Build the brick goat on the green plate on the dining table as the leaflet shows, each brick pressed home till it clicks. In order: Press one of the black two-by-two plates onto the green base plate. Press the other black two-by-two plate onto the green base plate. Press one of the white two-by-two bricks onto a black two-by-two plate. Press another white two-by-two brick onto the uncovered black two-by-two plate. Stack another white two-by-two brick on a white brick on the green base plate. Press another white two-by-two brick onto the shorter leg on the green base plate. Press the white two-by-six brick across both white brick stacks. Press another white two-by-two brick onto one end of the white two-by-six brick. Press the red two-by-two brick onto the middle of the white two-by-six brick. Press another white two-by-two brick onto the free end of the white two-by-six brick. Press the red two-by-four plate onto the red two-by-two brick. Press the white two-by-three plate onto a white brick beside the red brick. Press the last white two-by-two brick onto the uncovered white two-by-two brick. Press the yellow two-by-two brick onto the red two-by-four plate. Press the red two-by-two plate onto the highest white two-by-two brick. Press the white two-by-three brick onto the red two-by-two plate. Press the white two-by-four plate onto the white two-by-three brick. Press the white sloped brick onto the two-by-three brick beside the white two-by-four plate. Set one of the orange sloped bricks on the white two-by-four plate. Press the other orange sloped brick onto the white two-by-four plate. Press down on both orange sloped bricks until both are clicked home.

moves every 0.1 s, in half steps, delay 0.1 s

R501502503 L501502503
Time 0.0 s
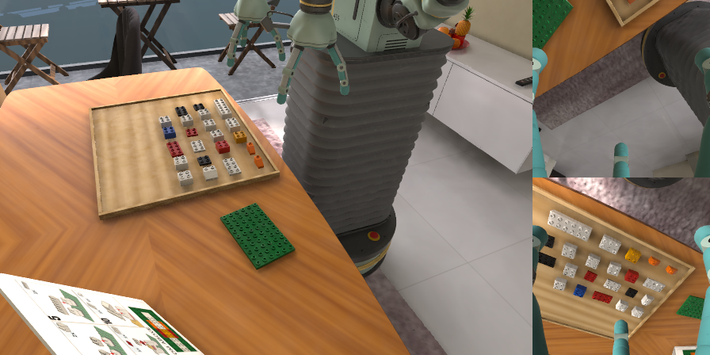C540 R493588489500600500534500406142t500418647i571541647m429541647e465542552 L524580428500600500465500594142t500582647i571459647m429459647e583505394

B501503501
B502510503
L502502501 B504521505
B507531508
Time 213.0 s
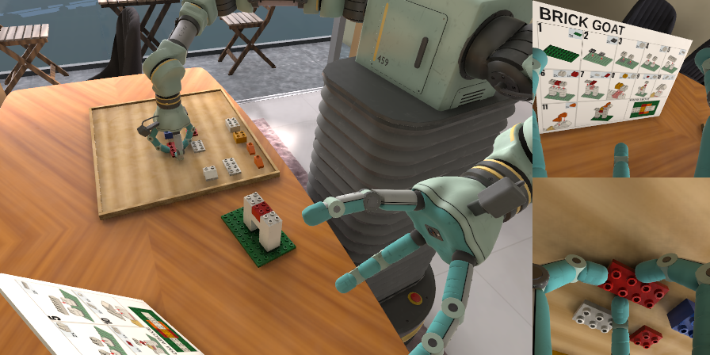C540 R444644449500600500456500590032t500478632i521511633m477512633e472557507 L525569301418539458446424536142t500582647i571459647m429459647e643544314

R503464499
R513440484500506500500
R530430465500516500500
R554432436500530500500t500503498
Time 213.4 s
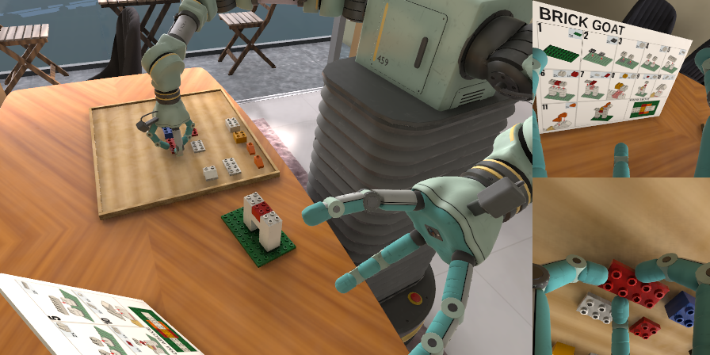C540 R444639449500600500457500590032t500478632i521511633m477512633e472554508 L525569301418539458446424536142t500582647i571459647m429459647e643544314

R573444411500544500500
R583454397500556500500
R588460390500564500500i491497496
R589462388500570500500t500502499
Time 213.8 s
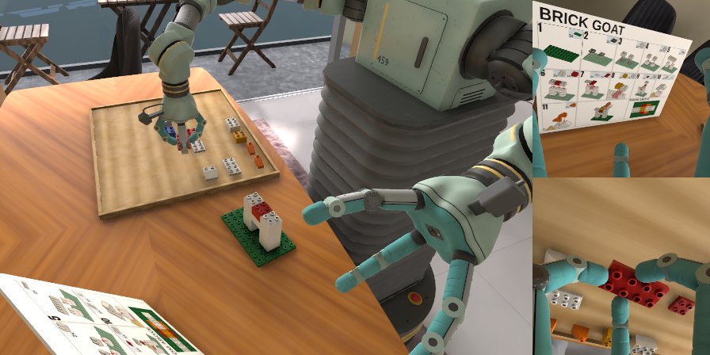C540 R454629436500600500476500597032t500478631i522511633m477512633e471549501 L525569301418539458446424536142t500582647i571459647m429459647e643544314

R592464387500576500500
R591464389500580500500
R591466389500580500500
R591468389498580499500m509497496
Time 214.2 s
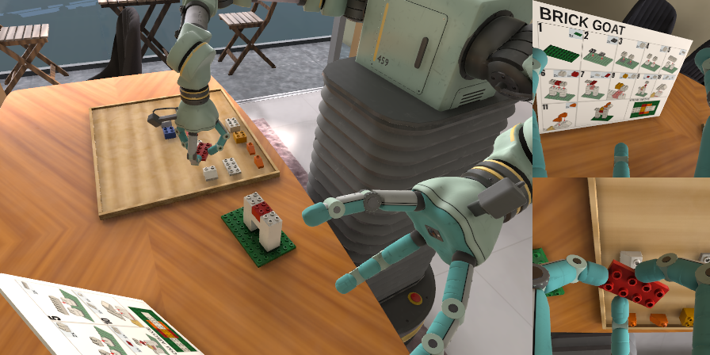C540 R468623418499600500516500599032t500478631i521511633m477512633e472547486 L525569301418539458446424536142t500582647i571459647m429459647e643544314

R592470387498578499500
R592476387500576500500
R592480387500572500500
R590488393500562500500
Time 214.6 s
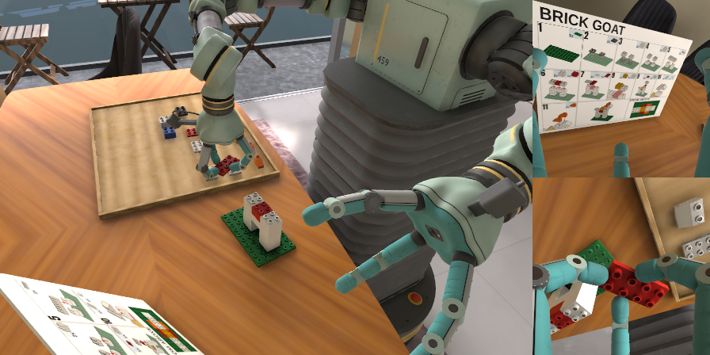C540 R482618399500600500556500583032t500478631i521510633m477512633e475547468 L525569301418539458446424536142t500582647i571459647m429459647e643544314

R582496400500552500500
R571508415498538499500
R557520433498526499500
R537528459497516501500
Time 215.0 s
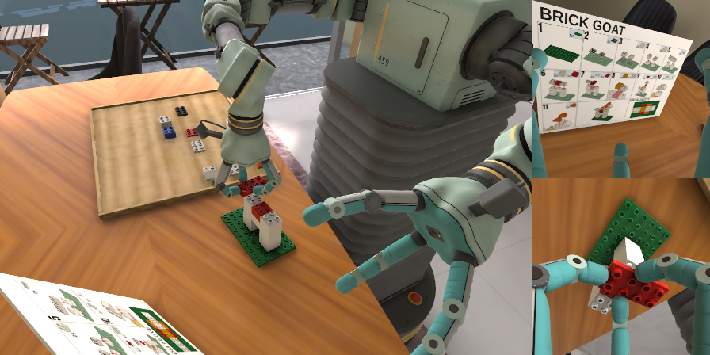C540 R496616382500600501579500561032t500478631i521510633m477512633e483549451 L525569301418539458446424536142t500582647i571459647m429459647e643543313

R520528478
R508522492
R503514499500500500500
hold
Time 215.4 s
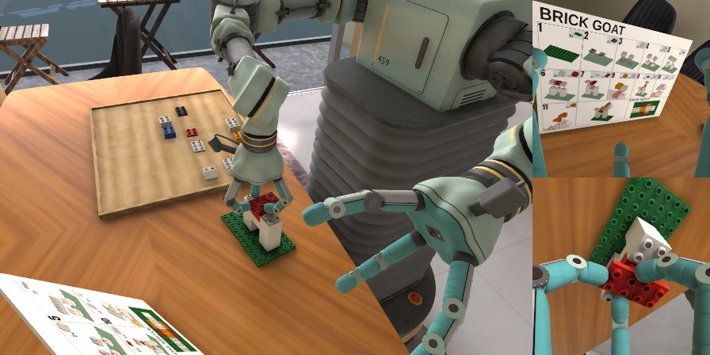C540 R500620377500600500583500556032t500478631i521510633m477512633e486552445 L525569301418539458446424536142t500582647i571459647m429459647e643543313

R501502503m509498496
Ri491498495
hold
R501502503
R501506503501500498500
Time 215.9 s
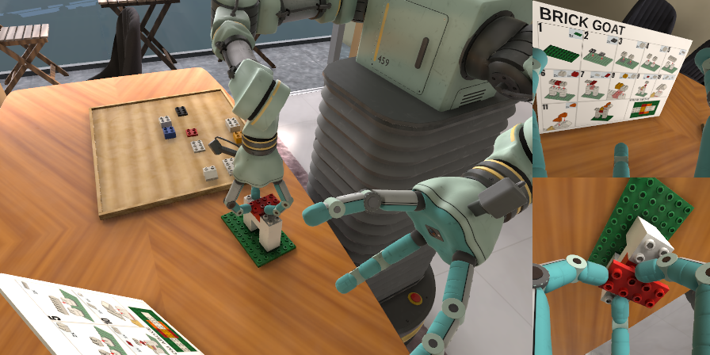C540 R500621377500600501583500556032t500478631i521511633m477512633e486553445 L525569301418539458446424536142t500582647i571459647m429459647e643543313

R501510503502502496500
R501510503
R498508504
R496506505
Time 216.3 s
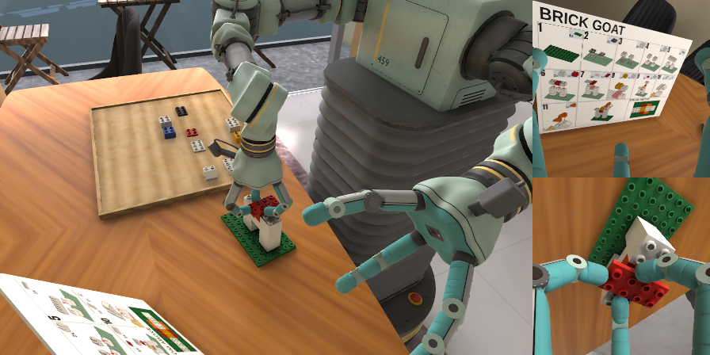C540 R500622376501600501583498555032t500478631i521511633m477512633e486553444 L525569301418539458446424536142t500582647i571459647m429459647e643543313

R498506506
R502504505
R505504504
R503506503
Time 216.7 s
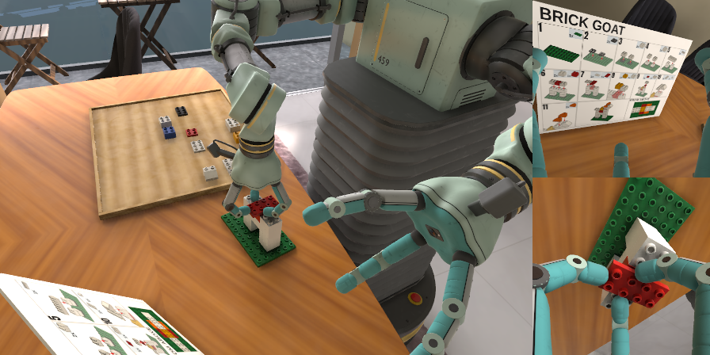C540 R500623377501600501583498555032t500478631i521510632m477512633e486554445 L525569301418539458446424536142t500582647i571459647m429459647e643543313

R501504503
hold
R501502503
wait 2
Rt500501500i495499498m505499498
Rt500499500i499500500m501500500
Rt500498500i501501500m499501500
Rt500497500i503502500m497502500
Rt500496500i504502500m496502500
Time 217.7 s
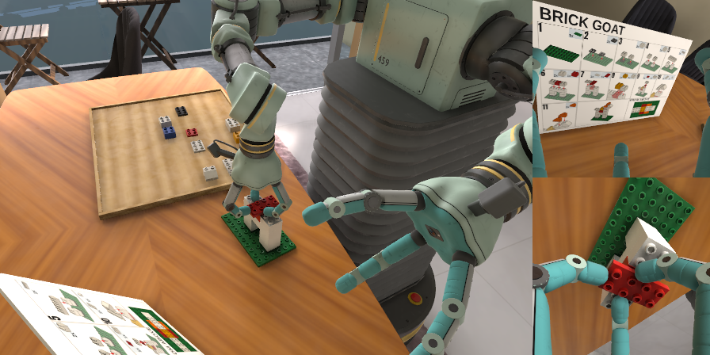C540 R500623377501600501583498555032t500477631i522510632m477512633e486554445 L525569301418539458446424536142t500582647i571459647m429459647e643543313

Rt500496500i503502500m497502500
Rt500497501i502502500m499501500
Rt500498501
Rm501501500
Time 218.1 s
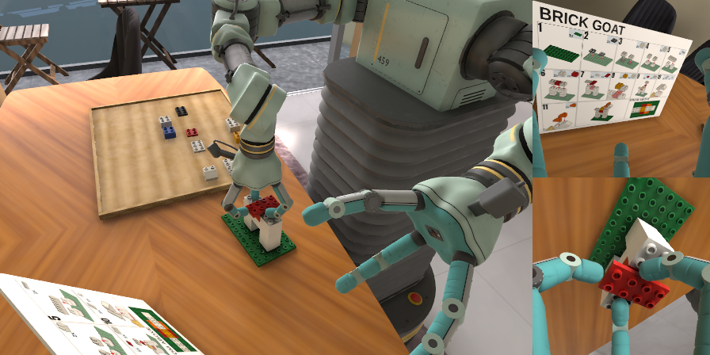C540 R500623377501600501583498555041t500472632i525513632m474514633e486554445 L525569301418539458446424536142t500582647i571459647m429459647e643543313

Rt500499500i500501500
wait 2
R503492503
R505478504
R511472509499500502500
R522478516497500503500
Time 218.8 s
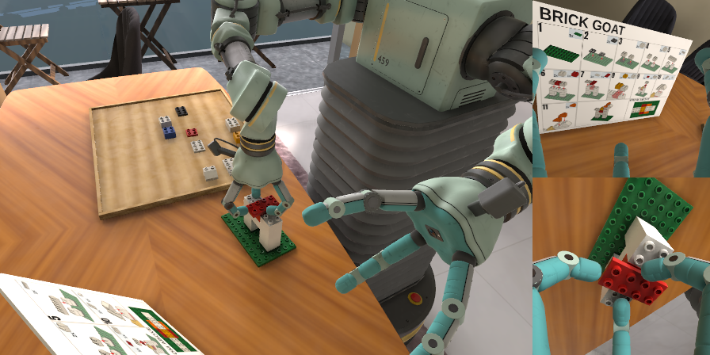C540 R500621377501600501583498555042t500471632i525514632m475515633e486553445 L525569301418539458446424536142t500582647i571459647m429459647e643543313

R523488518
R518496514
hold
hold
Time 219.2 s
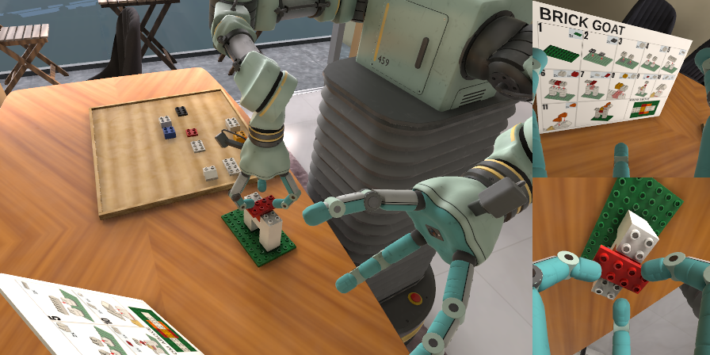C540 R503619379500600500583500555042t500471632i525514632m475515633e485551446 L525569301418539458446424536142t500582647i571459647m429459647e643543313

hold
Rt500504500i496498500m504498499
Rt500512500i490494500m511494499
Ri490494500m510494500
Rt500510500i490495500m510494500
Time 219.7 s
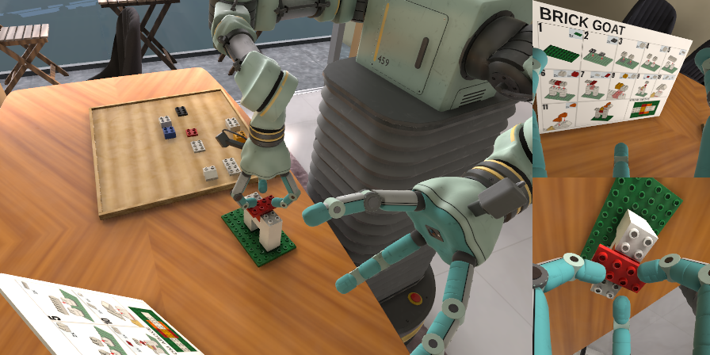C540 R503619379500600500583500555029t500478632i520511633m480512632e485551446 L525569301418539458446424536142t500582647i571459647m429459647e643543313

Rt500506500i495498500m504497500
Rt500501500i496498500m503498500
Rt500501500m502499500
Rt500501498i495497497m506497497
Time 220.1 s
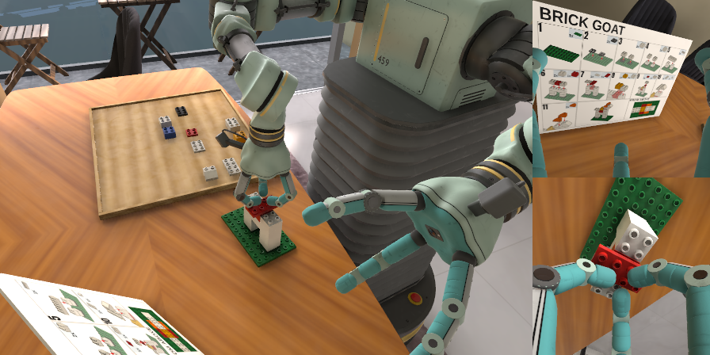C540 R503619379500600500583500555014t500485632i513508633m486508633e485551446 L525569301418539458446424536142t500582647i571459647m429459647e643543313

R501504503t500501500i500499500m501499500
R501510503500498500500i501500500
R501520503i502501501
R501524503
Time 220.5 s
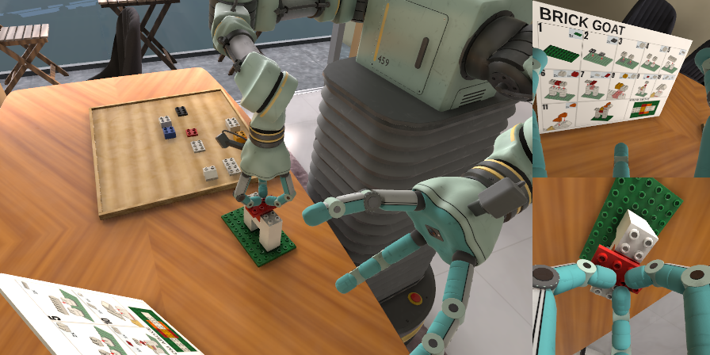C540 R503619379500600500583500556011t500486632i512506632m489506632e485551446 L525569301418539458446424536142t500582647i571459647m429459647e643543313

R501524503
R501520503
R501522503t500500501m499501501
hold
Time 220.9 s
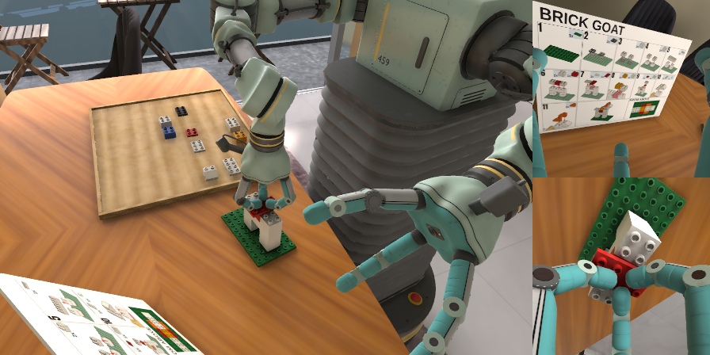C540 R504622379500600500583500556011t500487631i512507632m489506632e485553446 L525569301418539458446424536142t500582647i571459647m429459647e643543313

Ri500501502
R500512504t500499502m498501502
R500506504t500498503i501501503
R500500504m498501503
R501492503
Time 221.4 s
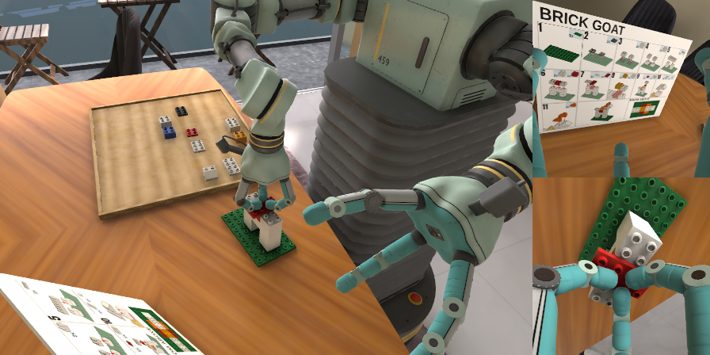C540 R503622379500600500583500556010t500487631i511507631m489507631e485553446 L525569301418539458446424536142t500582647i571459647m429459647e643543313

R501482503t500497503m498501503
R501474503
R503476503t500500499i500500499m500500499
hold
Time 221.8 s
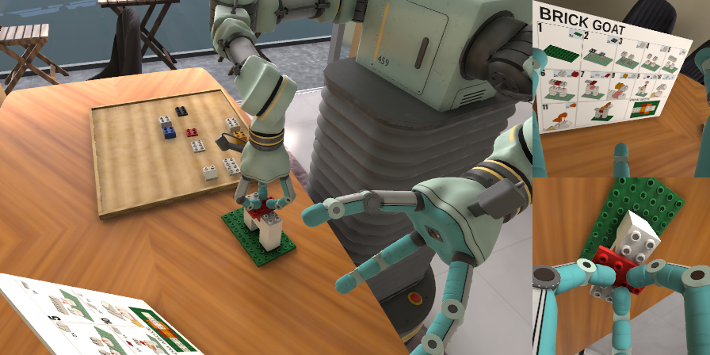C540 R503620379500600500583500556014t500485635i512507634m487508634e485552446 L525569301418539459446424536142t500582647i571459647m429459647e643543313

hold
hold
hold
R491492516500498500500t500492500i507504500m493504500
R482484532500494500500t500485500i514508500m487507500
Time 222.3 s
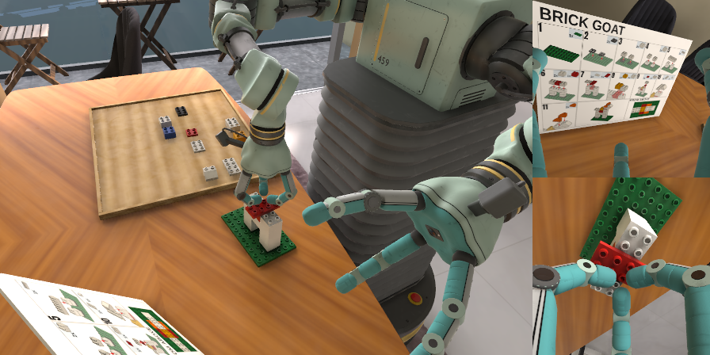C540 R504618379500600500583500556013t500486633i512507633m488507633e485550446 L525569301418539458446424536142t500582647i571459647m429459647e643543313

R467482558500484500500m488507500
R455488581500472500500
R441500603500458500500
R433510617500448500500
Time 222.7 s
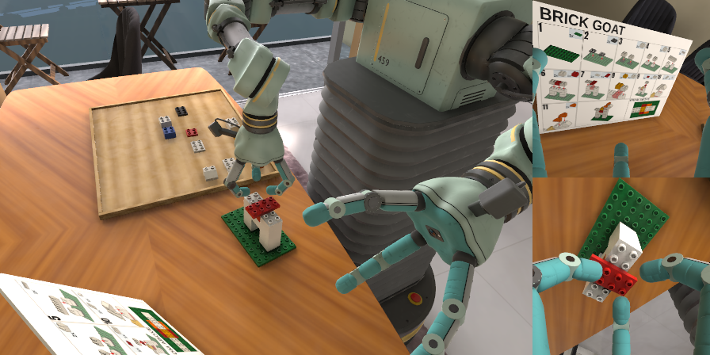C540 R499615386500600500579500562041t500471633i525514633m476514633e481548453 L525569301418539459446424536142t500582647i571459647m429459647e643543313

R429518624500438500500
R429524626500430500500
R429528626500426500500
R429530626500422500500
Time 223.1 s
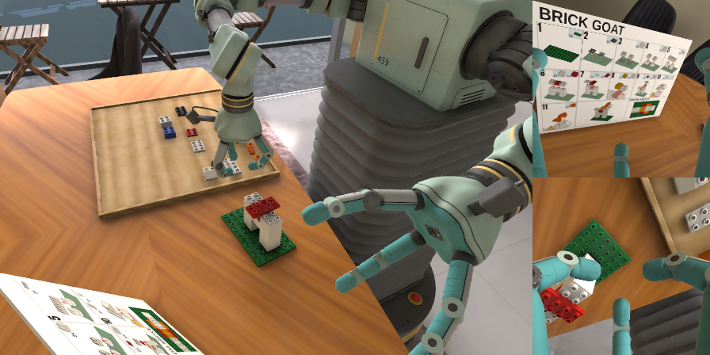C540 R488617404500600500555500583043t500471633i526515633m475515633e474546472 L525569301418539459446424536142t500582647i571459647m429459647e643544313

R429532626500422500500
R429532626500422500500
R429532626500424500500
R429532624500428500500
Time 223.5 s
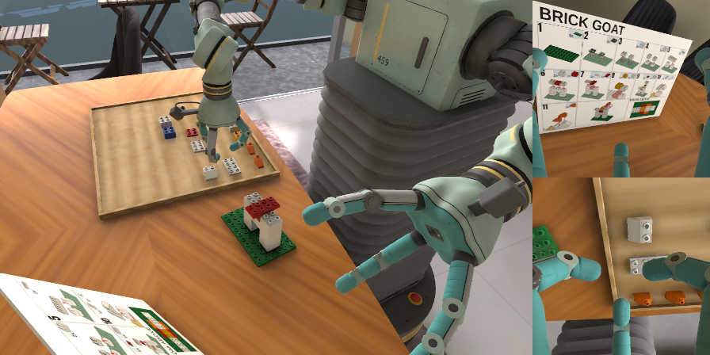C540 R476622424500600500516500599043t500471633i526515633m475515633e471546492 L525569301418539459446424536142t500582647i571459647m429459647e643544314

R431532621500434500500
R436532614500442500500
R444532600500454500500
R454532582500466500500
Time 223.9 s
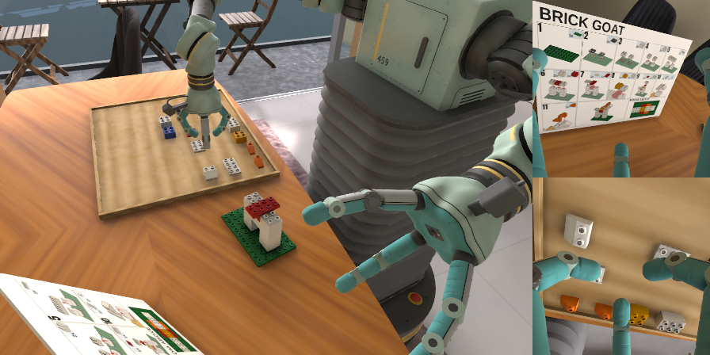C540 R465627443500600500478500598043t500471633i526515633m475515633e472546510 L525569301418539458446424536142t500582647i571459647m429459647e643544314

R468532560500478500500
R479532539
R489524521
hold
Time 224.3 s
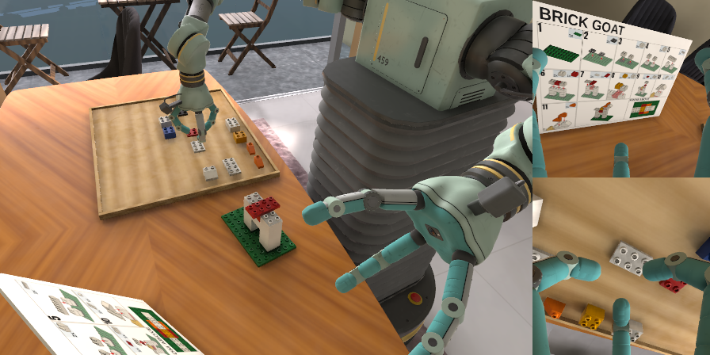C540 R459632454501600499463501593043t500471633i526515633m475515633e474548518 L525569301418539458446424536142t500582647i571459647m429459647e643544314

R500506504
hold
hold
hold
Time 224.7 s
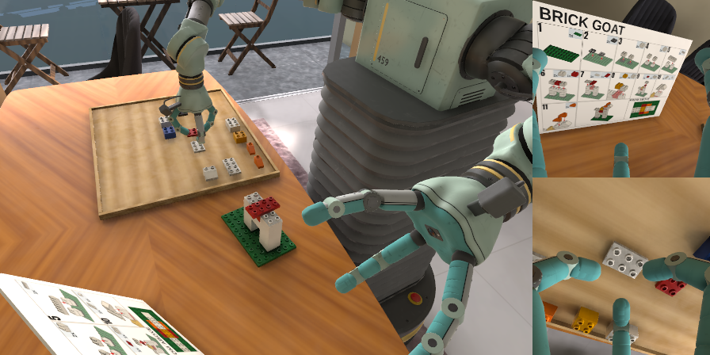C540 R458633455501600500463501593043t500471633i526515633m475515633e474549519 L525569301418539458446424536142t500582647i571459647m429459647e643544314

R503518499502500501500
R501534498
R501548498502498501500
R500552500
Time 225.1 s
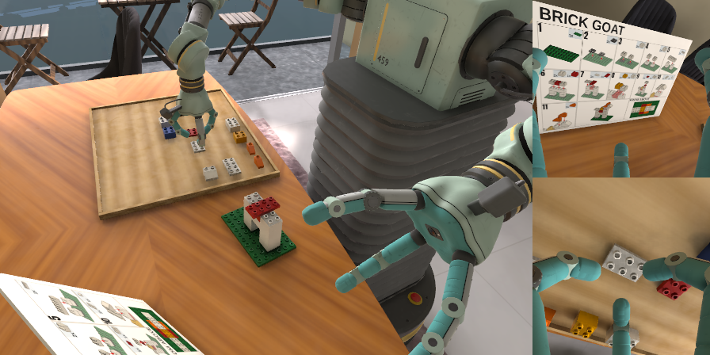C540 R458636455500600500463500593043t500471633i526515633m475515633e474550518 L525569301418539458446424536142t500582647i571459647m429459647e643544314

R502546501
R502536501
R501522503
hold
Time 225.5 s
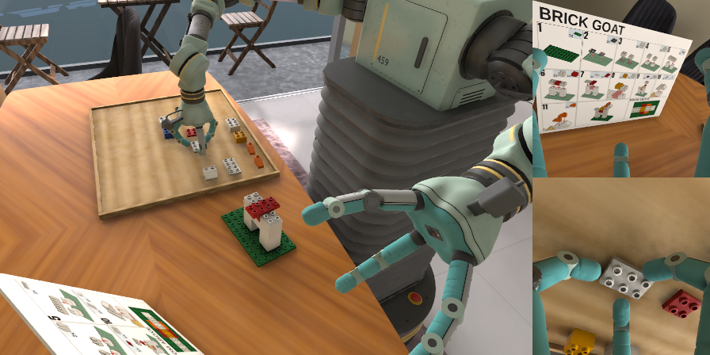C540 R458643455500600501462499592043t500471633i526515633m475515633e473554516 L525569301418539458446424536142t500582647i571459647m429459647e643544314

hold
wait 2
Rt500507500i496497500m505497500
hold
Rt500506500i496497500
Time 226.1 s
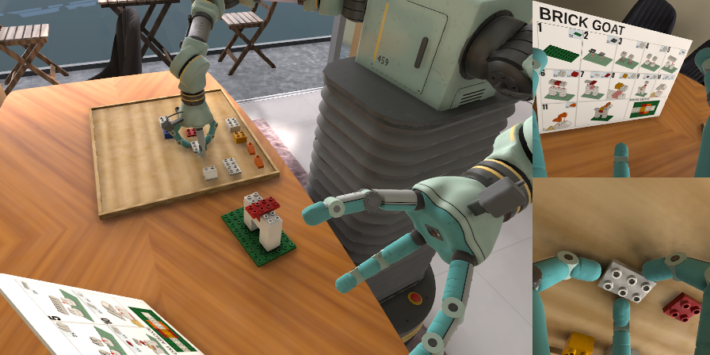C540 R458644455500600501462499592042t500472633i525515633m475514633e473555516 L525569301418539458446424536142t500582647i571459647m429459647e643544314

Rt500504500i495498500m505497500
Rt500498499i499500499m501499499
Rt500500498i496498497m504498497
Rt500502497i493497495m507496495
